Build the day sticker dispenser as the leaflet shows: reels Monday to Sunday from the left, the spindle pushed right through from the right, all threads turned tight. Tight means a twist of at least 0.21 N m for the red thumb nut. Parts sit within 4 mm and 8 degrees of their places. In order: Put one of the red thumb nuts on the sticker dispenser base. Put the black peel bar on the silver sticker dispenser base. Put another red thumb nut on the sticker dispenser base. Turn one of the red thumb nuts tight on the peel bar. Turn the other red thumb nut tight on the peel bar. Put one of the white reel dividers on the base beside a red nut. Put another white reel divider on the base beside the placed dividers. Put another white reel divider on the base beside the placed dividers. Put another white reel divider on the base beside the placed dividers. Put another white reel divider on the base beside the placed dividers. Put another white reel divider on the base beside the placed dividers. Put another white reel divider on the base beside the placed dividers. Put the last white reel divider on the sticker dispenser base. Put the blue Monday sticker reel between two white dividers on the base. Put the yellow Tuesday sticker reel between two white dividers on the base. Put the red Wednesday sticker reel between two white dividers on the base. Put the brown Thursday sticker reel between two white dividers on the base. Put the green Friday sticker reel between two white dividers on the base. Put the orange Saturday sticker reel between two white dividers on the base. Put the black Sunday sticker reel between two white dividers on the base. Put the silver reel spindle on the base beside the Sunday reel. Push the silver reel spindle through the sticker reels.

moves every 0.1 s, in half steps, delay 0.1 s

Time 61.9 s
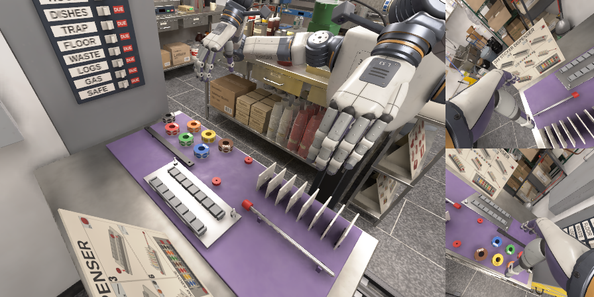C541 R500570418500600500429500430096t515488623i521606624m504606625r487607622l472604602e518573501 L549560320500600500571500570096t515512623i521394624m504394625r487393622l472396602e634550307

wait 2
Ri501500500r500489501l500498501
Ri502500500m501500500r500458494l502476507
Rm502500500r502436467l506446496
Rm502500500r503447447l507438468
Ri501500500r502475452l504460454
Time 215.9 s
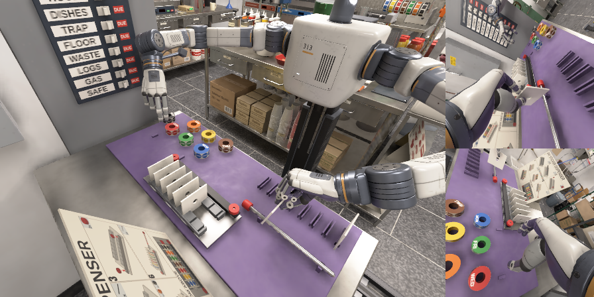C541 R453605415499600500521500402072t515503624i523590625m507590626r490540566l479539560e476568513 L536614329449586492569535437000t515461624i516446625m506456564r490459557l479460552e653566333

L389490502520496521500e412570498
L391492502518496521500r500498499l500499499e414582508
L390492500518496519500e408584517
L394502499518496519500
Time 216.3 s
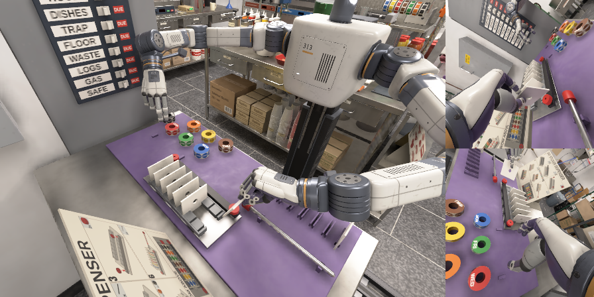C541 R453605415499600500521500402072t515503624i523590625m507590626r490540566l479539560e476568513 L513612329438578502564552444000t515461624i516446625m506455563r490458556l478458551e635581334

L403516502517496517500e404572532
L433534502510498512500
L465544500505498507500
L489532498
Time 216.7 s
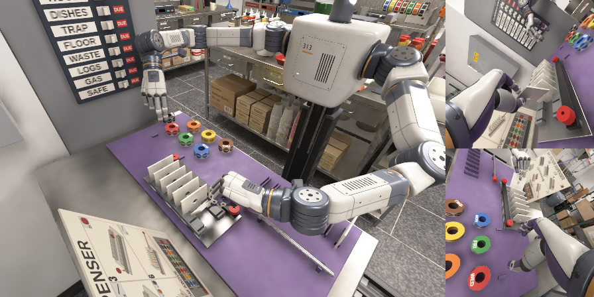C541 R453605415500600500521500402072t515503624i523590625m507590626r490540566l479539560e476568513 L498617330432573508560562450000t515461624i516446625m506455563r490457556l478458551e620592340

L498518500
hold
L498502500
hold
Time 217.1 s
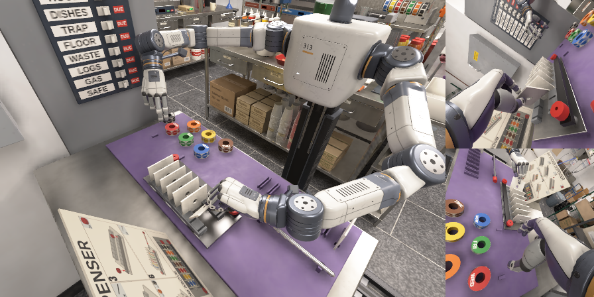C541 R453605415500600500521500402072t515503624i523590625m507590626r490540566l479539560e476568513 L498619330431572508560563450000t515461624i516446625m506455563r490457556l478458551e619594341

hold
hold
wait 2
L502506500496506499500
L502514500491512496500
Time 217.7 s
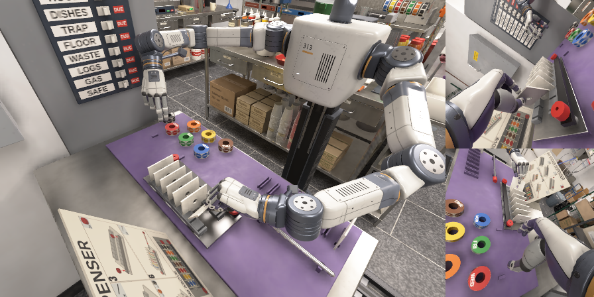C541 R453605415500600500521500402072t515503624i523590625m507590626r490540566l479539560e476568513 L498620330431572508560562449000t515461624i516446625m506455563r490457556l478458551e619594341

L502514500491512496500
L502508500
L502506500
L502506500
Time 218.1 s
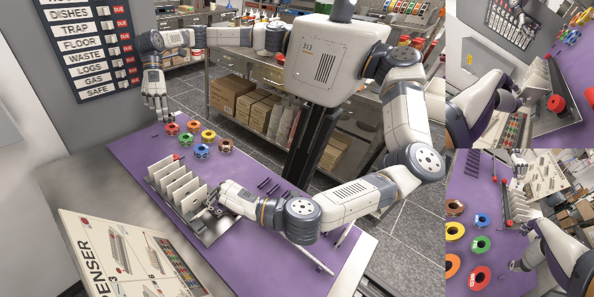C541 R453605415500600500521500402072t515503624i523590625m507590626r490540566l479539560e476568513 L498622330433574508558559444000t515461624i516446625m506455563r490457556l478458551e617593341

L502506498
L502504498
L502504498
L504504497
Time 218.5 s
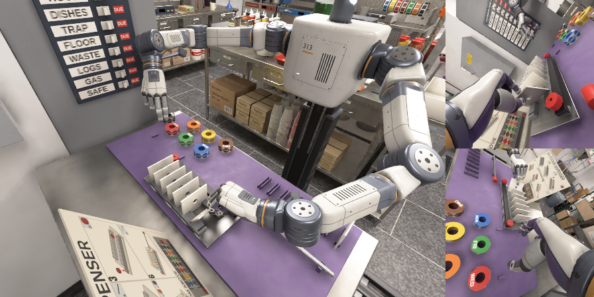C541 R453605415500600500521500402072t515503624i523590625m507590626r490540566l479539560e476568513 L499623329433574508558559444000t515461624i516446625m506455563r490457556l478458551e617594341

hold
L500502500498500498500
L493498507490500490500
L486494513482500481500
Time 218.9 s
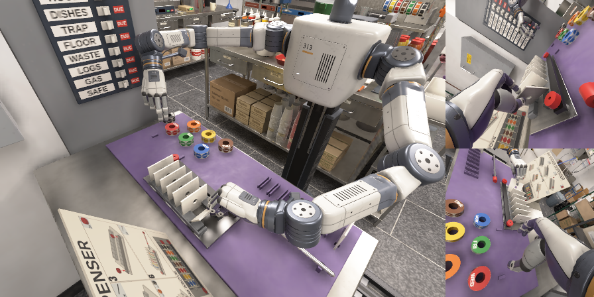C541 R453605415500600500521500402072t515503624i523590625m507590626r490540566l479539560e476568513 L499623329435576507559556442000t515461624i516446625m506455563r490457556l478458551e617593341

L483492517475500476500
L483494517475500476500e481440485
L483498517475500476500
L484502515477500476500
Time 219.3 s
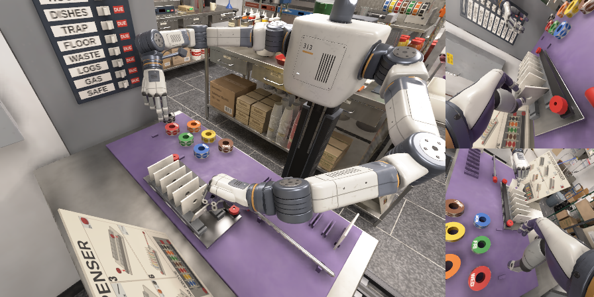C541 R453605416500600500521500402072t515503624i523590625m507590626r490540566l479539560e476568513 L496622332448585493567536435000t515460624i516446625m506455563r490457556l478458551e613582338

L490504510485500484500
L497504505493500493500
L500506502
hold
